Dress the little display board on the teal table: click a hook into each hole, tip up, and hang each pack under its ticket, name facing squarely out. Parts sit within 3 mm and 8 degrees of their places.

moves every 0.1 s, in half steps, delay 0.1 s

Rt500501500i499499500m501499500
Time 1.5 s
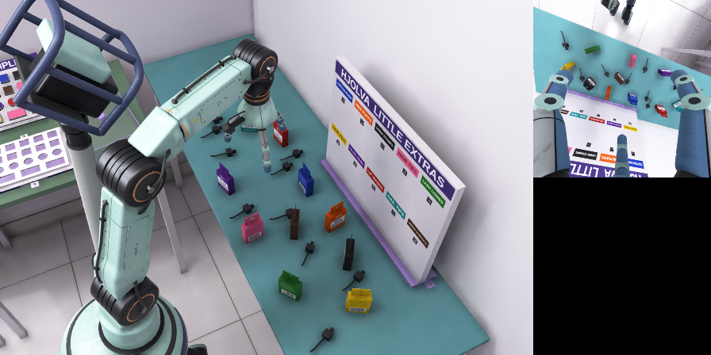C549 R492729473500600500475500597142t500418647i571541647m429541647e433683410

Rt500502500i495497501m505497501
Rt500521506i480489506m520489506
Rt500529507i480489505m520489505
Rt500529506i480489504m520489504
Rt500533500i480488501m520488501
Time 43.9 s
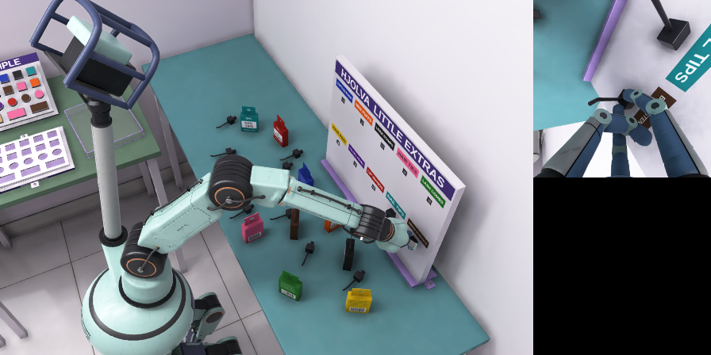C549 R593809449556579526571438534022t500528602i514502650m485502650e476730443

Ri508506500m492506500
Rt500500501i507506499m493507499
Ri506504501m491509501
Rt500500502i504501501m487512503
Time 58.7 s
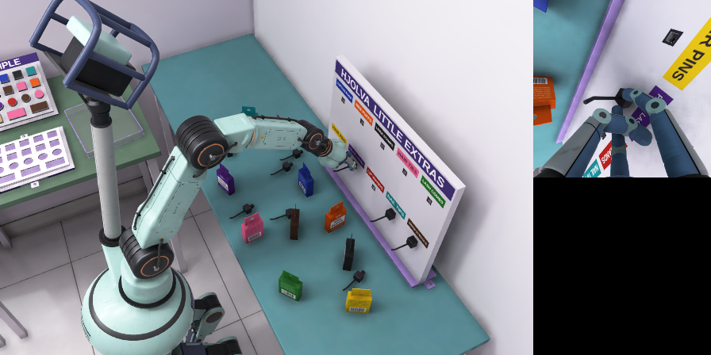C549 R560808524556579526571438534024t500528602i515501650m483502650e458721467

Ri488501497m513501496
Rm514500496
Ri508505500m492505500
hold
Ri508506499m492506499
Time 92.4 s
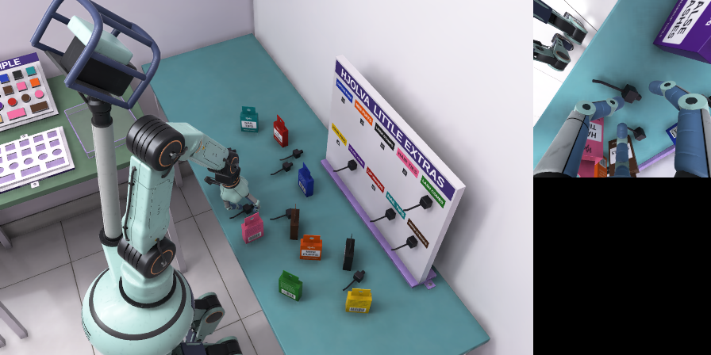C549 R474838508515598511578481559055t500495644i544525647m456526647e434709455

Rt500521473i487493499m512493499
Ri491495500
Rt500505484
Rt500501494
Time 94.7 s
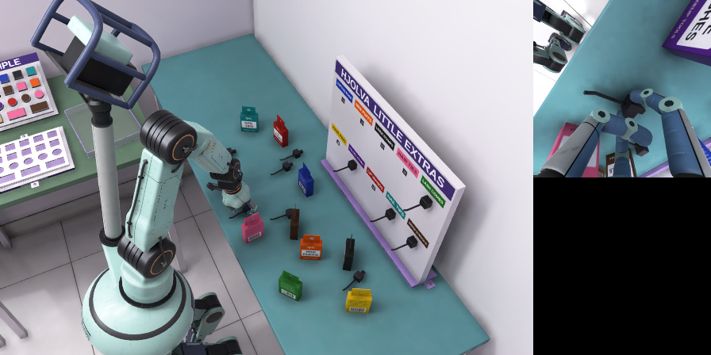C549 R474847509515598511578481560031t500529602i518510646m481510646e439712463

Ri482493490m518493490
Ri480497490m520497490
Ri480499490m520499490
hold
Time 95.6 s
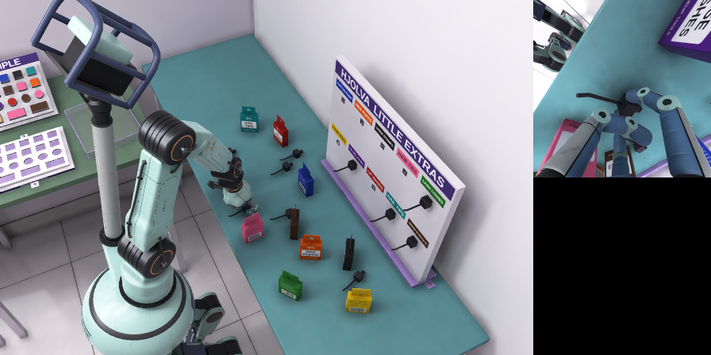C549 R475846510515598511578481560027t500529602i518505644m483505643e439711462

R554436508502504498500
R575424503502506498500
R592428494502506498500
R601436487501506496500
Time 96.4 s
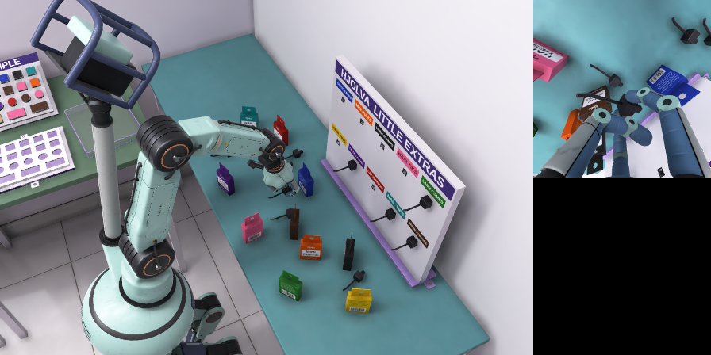C549 R509820507519597513582477553027t500529602i518505644m483505643e438710456

R618472475501508494500
R620478474501508494500
R622486474503508495500
R620492476503508495500
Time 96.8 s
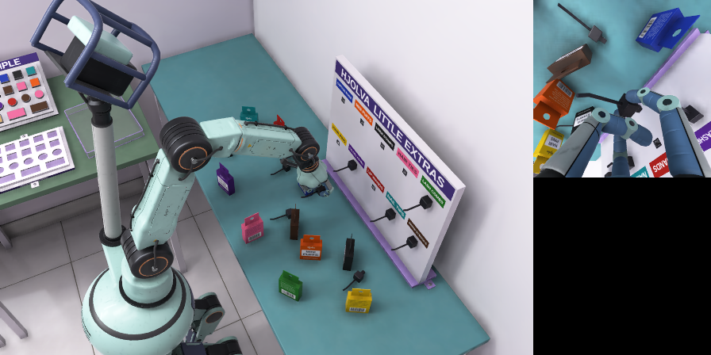C549 R538813501523597513584474548027t500529602i518505644m483505643e449715459

R614496479501508494500
R603498485501508494500
R574500493501506494500
R547502501
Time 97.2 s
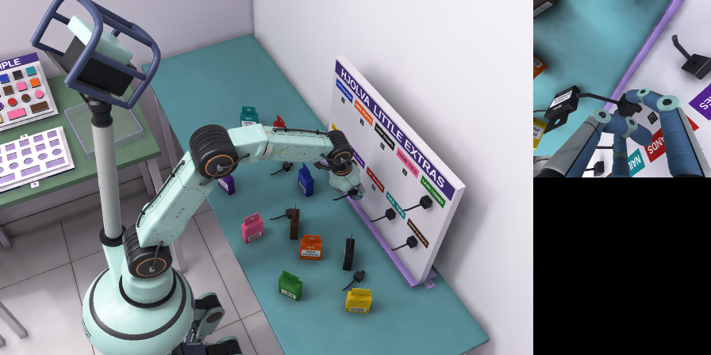C549 R559812497526596513585471543027t500529602i518505644m483505643e465724461

R519500505499502496500
hold
R500498500
hold
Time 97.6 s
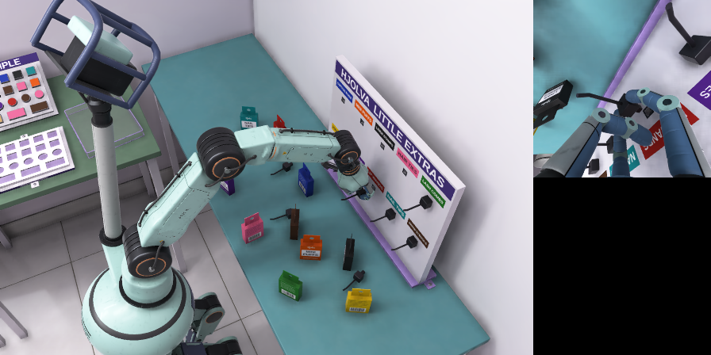C549 R565812497528595513586469542027t500529602i518505644m483505643e468727462

hold
hold
R507500505
R513500508502502500500
R518498510
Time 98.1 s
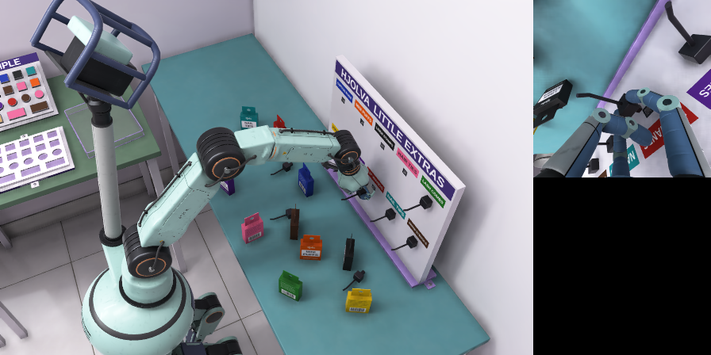C549 R566812497528595513586469542027t500529602i518505644m483505643e469727462

R517498508
R515500508500500502500
R513500506
R511500506
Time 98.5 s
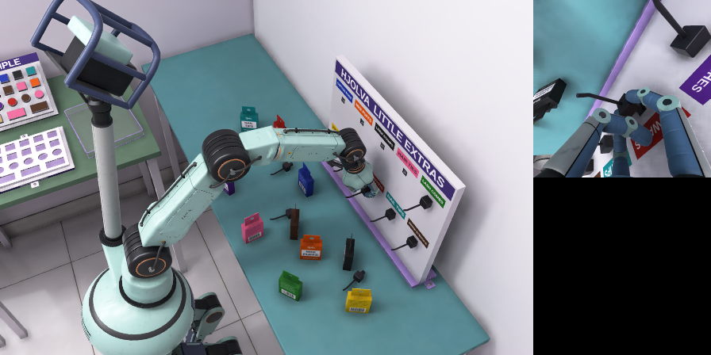C549 R569812499528595513586469541027t500529602i518505644m483505643e472730463

R511498504
hold
hold
R500500500
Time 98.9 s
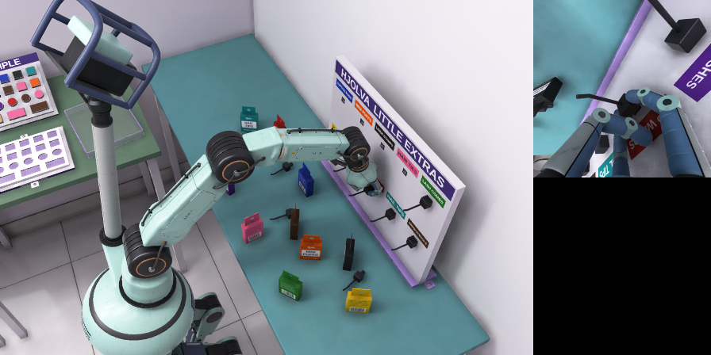C549 R572811500527595513586470540027t500529602i518505644m483505643e474732464

hold
R500500500500500498500
R500500500503500493500
R500500500506500487500
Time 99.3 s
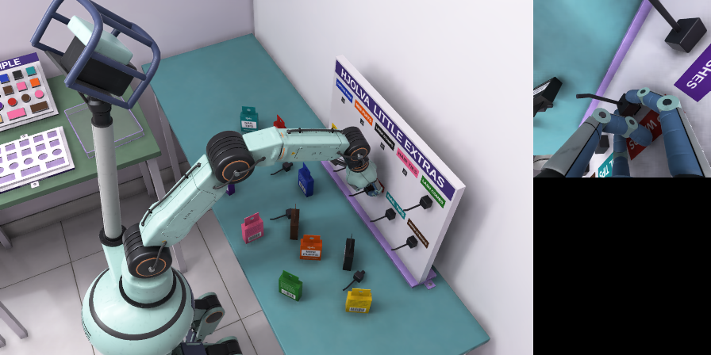C549 R572812500528595513586469541027t500529602i518505644m483505643e474732464

R500502500511500478500
R500502500514500472500
R500500500514500470500
R500500500512500472500
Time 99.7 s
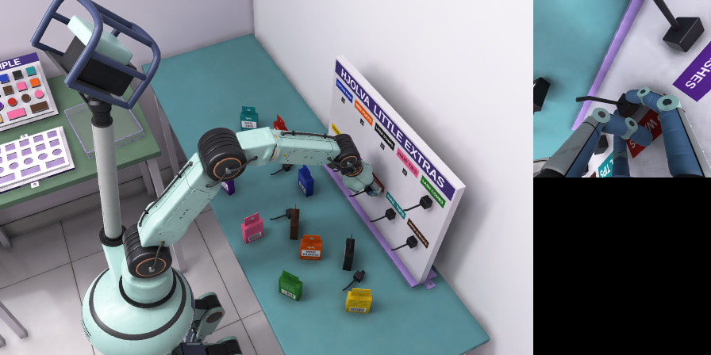C549 R572812500539590519582457538027t500529602i518505644m483505643e468727462

R502500500509500478500
R504498501506500487500
R504498501503500493500
hold
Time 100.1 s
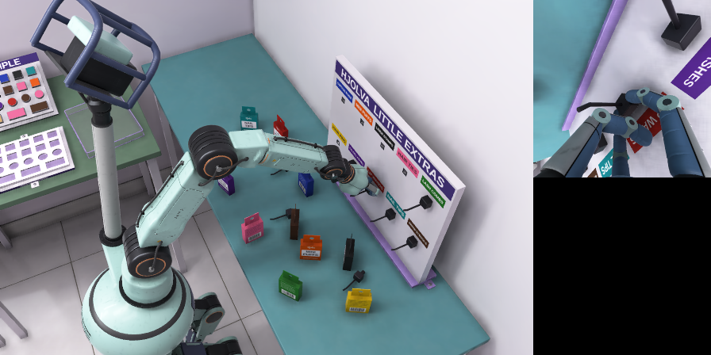C549 R573812500554580526572440534027t500529602i517504644m482505643e464723460

hold
hold
Ri501503498m499503498
Ri508505498m492505498
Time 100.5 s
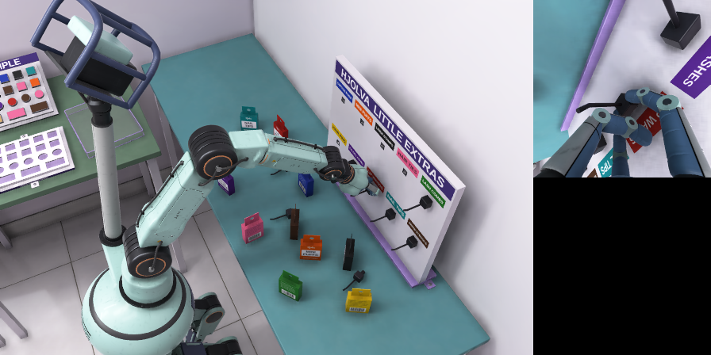C549 R573812500555579526572439534027t500529602i518504643m483504643e464723460

hold
Ri507505497m492505497
Ri506506502m494506502
Ri502505504m499504504
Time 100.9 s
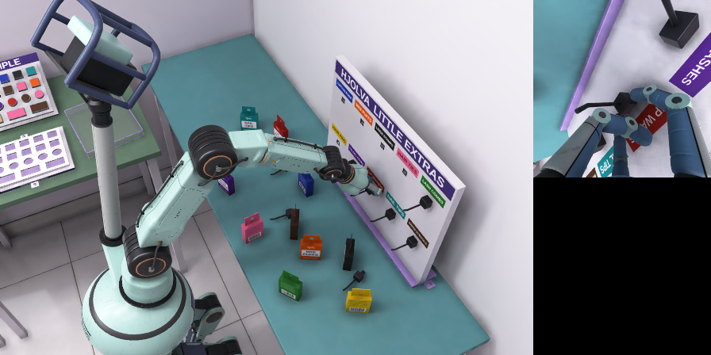C549 R574812501555579526572439534038t500529602i525508641m475509641e464723460

Ri497503504m504502504
Ri497502503m503501503
Ri498501502m502501502
Ri499501502m500501502
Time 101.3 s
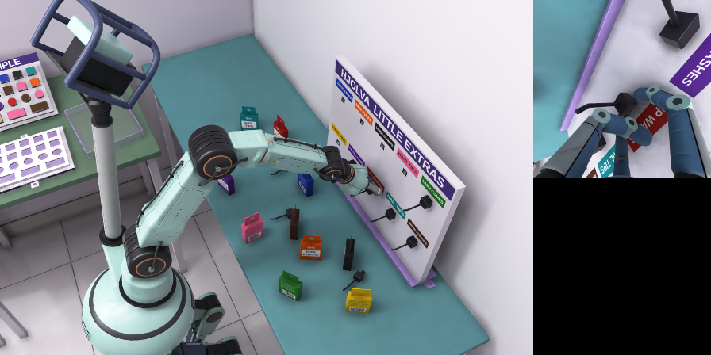C549 R573812500555579526572439534040t500529602i525513645m475513645e464723460

Ri500502503m500502503
Rm499503503
R500500500i500503502m499504502
R495498497i500504501m498505501
R487496494502500500500i501504499m498505500
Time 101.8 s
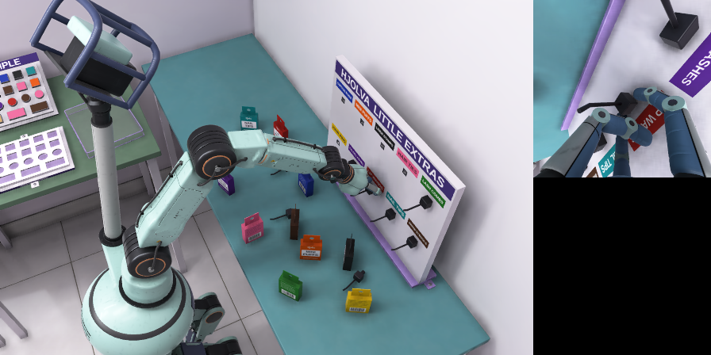C549 R573812500555579526572439534040t500529602i524513648m476513648e464723460

R482492490i501503498m498504499
R482492490i501499498m500499498
R489496496i500498499m501497499
R496500499
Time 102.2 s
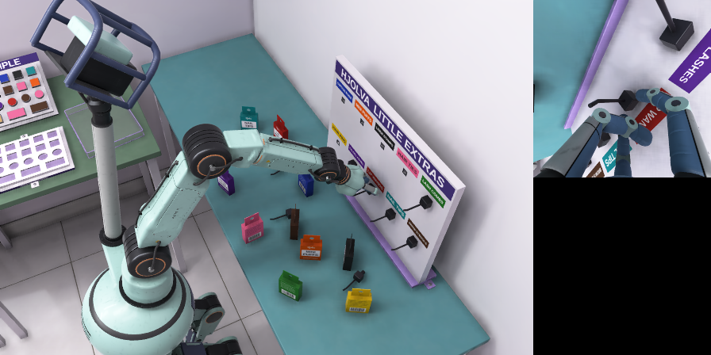C549 R570810499556579527571438533044t500529602i525517646m474518647e461721459

Ri500498500m501498500
R500500500
hold
hold
hold
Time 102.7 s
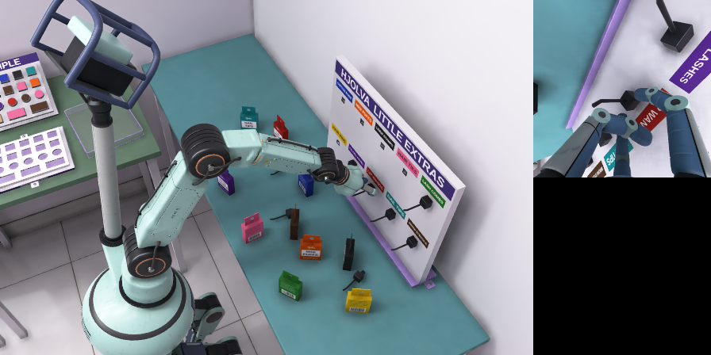C549 R569810499555579527571439533041t500529602i525514646m475515646e460720459

Ri496498500m503498500
Ri492496502m508495502
Ri492496502
Ri492496501m508495501
Ri491495500m510494499
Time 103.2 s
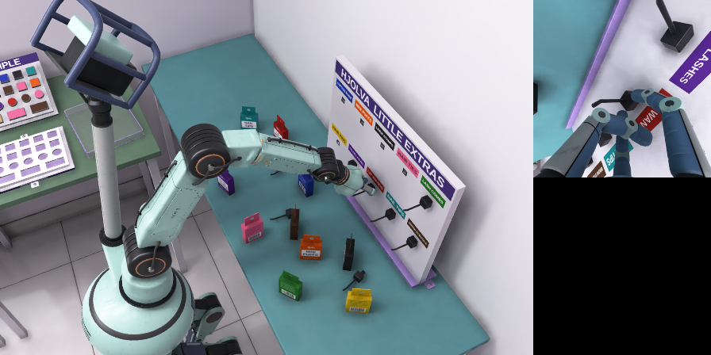C549 R569810499555579527571439534035t500529602i521512647m479512648e460720459

Ri492495500m510495499
Ri491496500m510496499
Ri489496499m512496498
R502504500498500500500i488497497m513496496
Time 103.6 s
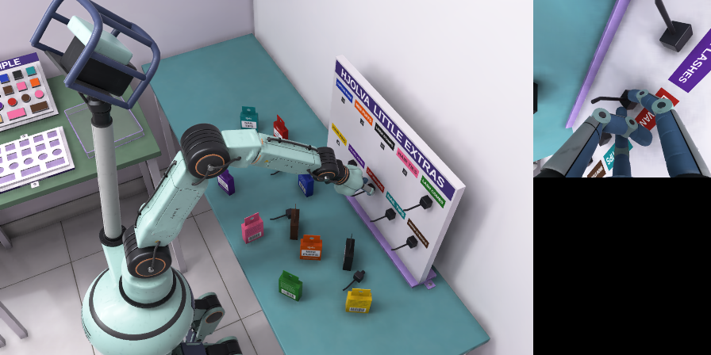C549 R569810499556579527571438533028t500529602i517508650m484508650e460720459

Ri488497497m512496496
hold
hold
R507506503
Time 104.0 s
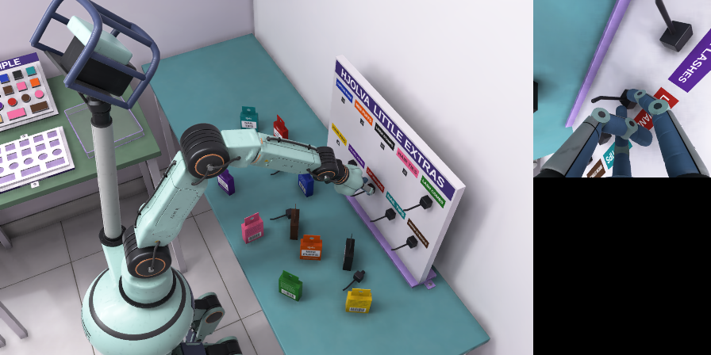C549 R569809498556579526571438534026t500529602i516507652m485507651e460720459

R513504508
R518504512i490500497
R522506511i492503498m510501497
R526508512500500500500i493506499m509505498
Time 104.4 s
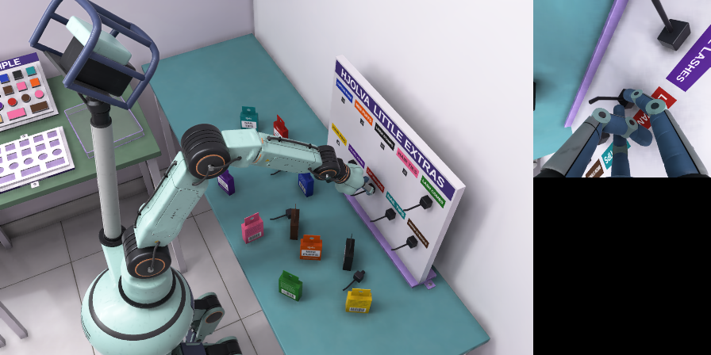C549 R570809499556579526571439534023t500529602i514501650m485502650e461721459

R530510514i490505498m511504497
R531510516m511506498
R531512516
R528514514
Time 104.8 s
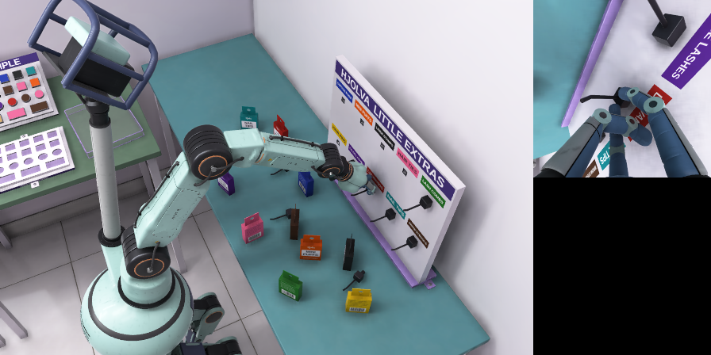C549 R572808500555579526571439534024t500529602i514493648m485494647e463722460

R524516511
R513518506
R504518501
R498518498
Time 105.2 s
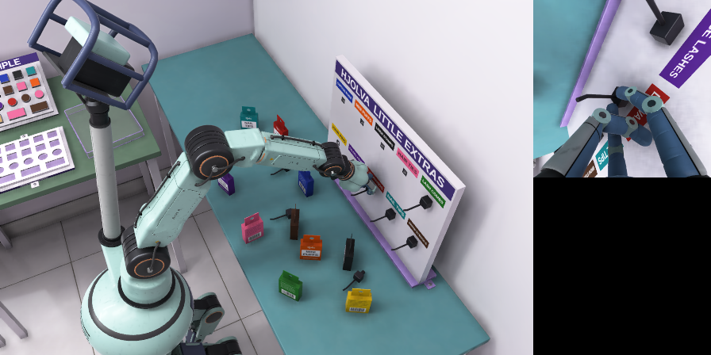C549 R573808500555579526571439534026t500529602i514492647m485492647e463722460

R493516497
R498514498
Rt500499498
Rt500499499i489502497m512501496
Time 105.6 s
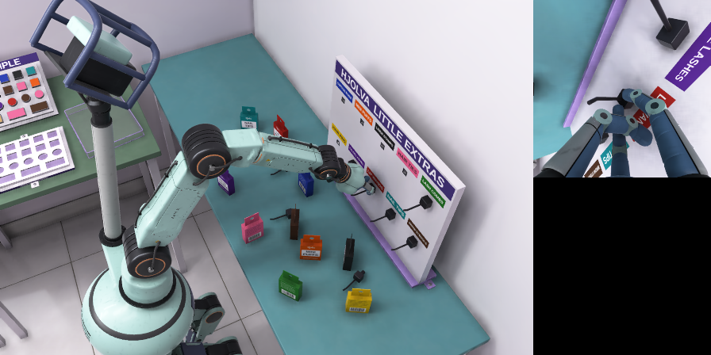C549 R571809499556579526571438534023t500529602i514501650m485502650e461721459

Rm512500496
Ri509505501m491505501
Rt500500501i508505499m492505499
Ri508506499m492506499
Ri508506499m492506499
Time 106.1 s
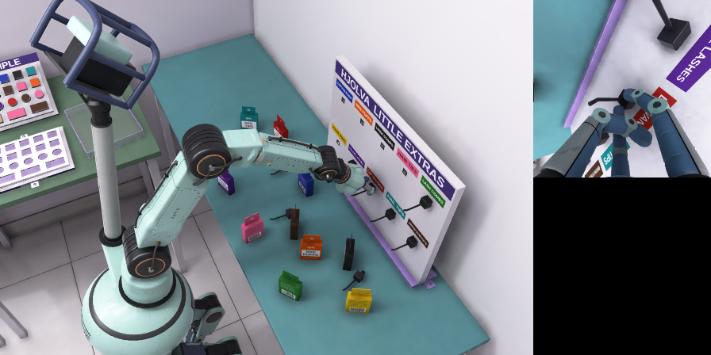C549 R571809499556579526571438534023t500528601i515502650m484503649e461721459

Ri511508501m492505501
Ri505506500m497504500
Ri501504499m500504499
Ri497503498
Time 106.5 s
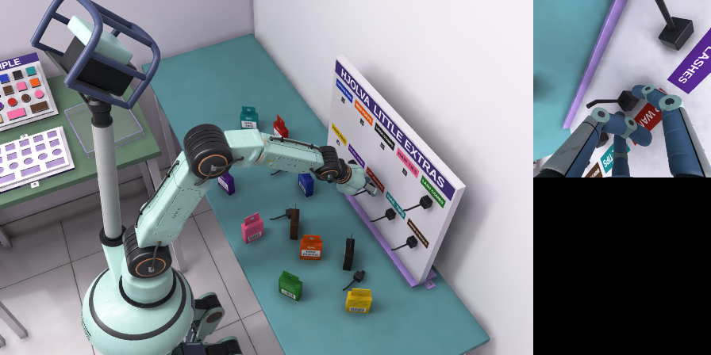C549 R571810499556579526571439534041t500528602i527511649m474510649e462721459

Rm501502498
Rm500502499
Ri500501499
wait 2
R496490499500502502500
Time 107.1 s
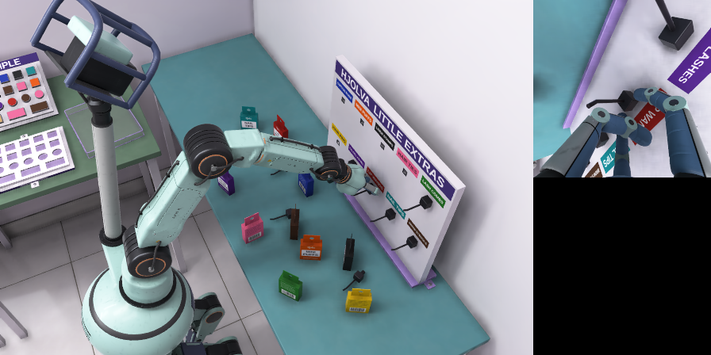C549 R571810499556579526571439534040t500528602i524514647m476514647e462721459

R489478494499504504500
R479472483496514513500
R471472466491526522500
R464484437489538532500
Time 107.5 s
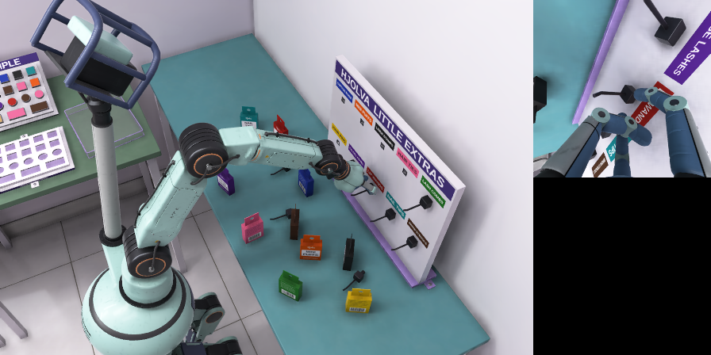C549 R568806497552583521577444529040t500528602i525514647m475514647e459720459

R459502413489544538500
R457520399494546541500
R457532397496546543500
R462538409498542539500
